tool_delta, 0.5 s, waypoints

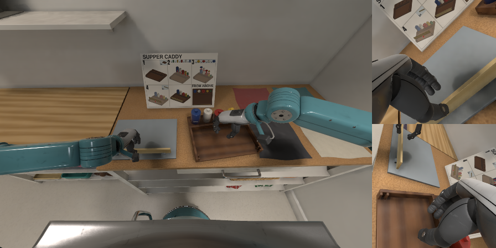R 150 413 278, 0 100 0, -82 0 57, 32, tips 16 23 125, 21 70 125, 4 70 125. L -216 484 255, 0 100 4, 2 4 -100, 28, tips 15 -25 124, 21 -68 125, 4 -69 125. Base. Head 0 52. Camera 1356, 0 79 62, 100 0 0

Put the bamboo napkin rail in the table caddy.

R500500500500500500501t500499500i500500500m500501500 L500502528500500500501t500500500i500500500m500500500 B500500500 E499500
